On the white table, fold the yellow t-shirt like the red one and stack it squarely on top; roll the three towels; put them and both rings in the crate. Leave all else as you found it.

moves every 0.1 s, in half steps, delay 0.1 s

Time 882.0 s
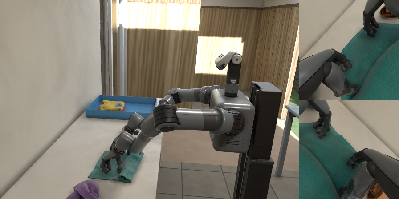C518 R465696591512599498401512489062t517508623i527586624m506588624r484586621e546624659 L458695550512599498590488457046t517483624i526421625m506420625r485423621e518593480

R504480500496504482500t500499500i500499500m500499500r500499500 L498478500496504482500e499476524
R508486499496502478500t499493501i500501501m500496501r500496500 L508486501496502480500t500499500i500501500r500501500e498482522
R512492499495500476500m500496500 L512492499496500478500t500499500m500501500r500501500
R512492497495500476500t500499500i500498500m500498500r500498500 L512492499495500476500t500498500i500502500m500502500r500502500
R512492499496500478500t501500500i500499500r500498500 L514494498495500474500t500496500m500501500
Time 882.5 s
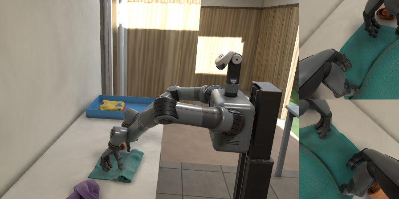C518 R467692591529596494404528490049t517515624i527580625m506581625r484580621e544620657 L459691550528596494585473455049t517486623i527421625m506421624r485421621e518588486

R514492496496500478500t500503499i500498499m500499500r500498500 L514494498495500476500t500493500i500503500m500501500
R520498496498500482500t500502500 L520500498496500482500t500496500i500502500
R526504495499500490500t500499500i500501500m500499500r500501500e500496502 L526504497497500490500t500501500i500499500m500499500r500499500
R532508497499500494500t500497500e507498509 L532508495499500494500t500505500i500497500r500498500
R530510497t500499500i500500501m500498500r500499500e509500511 L530508495500500496500t500504500i500499500m500501500r500501500
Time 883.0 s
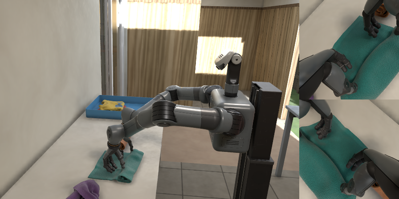C518 R473692590545589491411544490046t517516623i526578625m506580624r485579621e542619655 L466691550545589491579456457043t517482624i526423625m506421624r485422621e517591487

R522514498501500506500i500499500r500499500e512500515 L522512496501500506500m500501500r500501500
R514516498504500518500t500502500i500498500r500498500e518504520 L514516498502500520500t500498500i500502500m500502500r500502500
R510514499505500526500t500503500i500498499r500498500 L512514499505500526500t500497500m500501500r500502500
R512514499505500526500t500509499i500495499m500498500r501494500 L512512499507500525500t500489499i500505500m500503500r500505500e508494477
R510512499504500518500t500503500i500496500m500496500r500496500 L512510499504500518500t501476495i499513498m500506499r500505500
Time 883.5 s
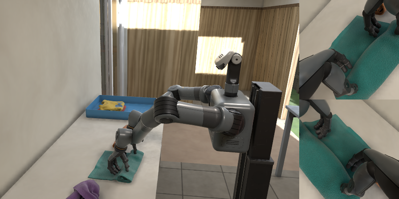C518 R478695590533594493406532490043t517517623i526576624m506578624r485577621e546619660 L470694549533594493584468456043t517482623i526423625m506423624r485423621e519586484

R504506498t500506500i500496500m500498500r500495500 L506506499t503466489i498520495m500511497r500505500
R502504500500500502500t500499500i500500501r500498500 L502504500t503472490i499517495m500511497r501506500
Rt500502500i500496500m500495500r500496500 L502504500500500502500t502485495i499511498m500509499r501507500
R504502502500500502500t500503500i500496500 L502502500t501491497i499509498
Ri499494500r500495500 L504502498t501490497i499510498m500507499r500505500
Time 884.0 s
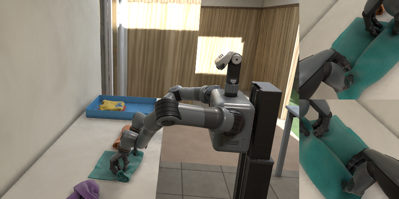C518 R479697589527596495404526491033t517522623i526571625m506573624r485570621e548621662 L471695549526596494586474455009t519459619i525436623m506432623r486432621e520587481

R502500498500500498500m500495500 L504502498502500498500t500490497m500507499r500505500
R502500498500500496500t500503500i500495500r500495500 L502504500500500496500m500507498
R502502500499500494500m500495500 L500502500499500492500t501487495i499511497m500508498r500503500
R502502500499500492500t500503500i500495499m500495500r500496500 L502502500499500490500t501484494i499513496m500509497r500502500
R500500500497500490500t500503500i500496500m500495500 L502502500497500490500t502479491i499516495m500510497r500502500
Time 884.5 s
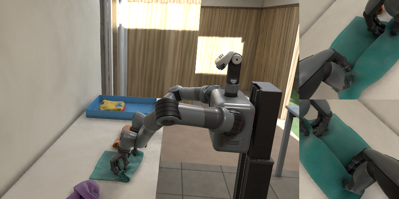C518 R480697589530595494405529491022t517526623i525565625m506566624r486564621e548621661 L472695549530595494585471456008t519460620i525437624m506434624r486438621e519587481

R500500500497500488500t500504500i500495500m500495500r500496500 L502502500497500490500t502478490m500510497r500502500
R500502500497500488500m500496500 L500502500497500488500t502477489i499517494m500511496r500502500
R500502500498500486500t500504500 L500504500498500486500i499518494r500502500
R500500500499500490500t500505500 L500502502499500490500t502476489m500511496r500502500e497502510
Lm500511496
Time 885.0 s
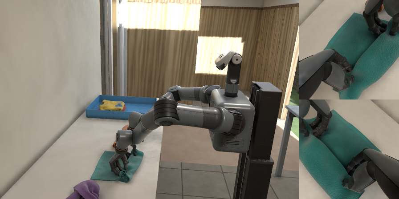C518 R480697589540591492409539490015t517529624i525561625m506560625r486560621e546620659 L472696549540591492581461456007t519460621i525438624m506436624r486441621e518589483

Rt500511497i499493498m500496499r500495500 Lt502476489m500511496r500502500
Rt502522492i499486495m500493497r501493500 Li499518493m500512496
Rt503532486i498480492m500489495 Lt502475488
Rt504531486i498481492 Lt502474487i498519492
Rt504530486m500491496 Lm500512495r500502499
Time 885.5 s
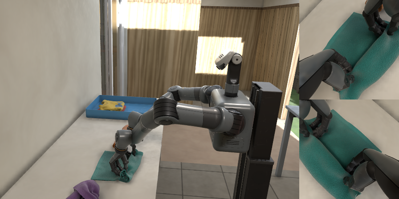C518 R480697589541591492409540490005t517535623i524556624m506557624r487553621e546620659 L472696549540591492581460456006t519460621i525438624m506436625r486442621e518588485

Rt504531485m500490496r500498500
Ri498481492
Rt504531485m500489496r500498500
Rt504532485r500498500 L500500498500500498500
R502500500499500490500i498480491m500489495 L502498498499500490500
R502498500496500480500t504533484m500489495r500498499 L502498500496500482500
R502496500495500476500 L502496500495500476500
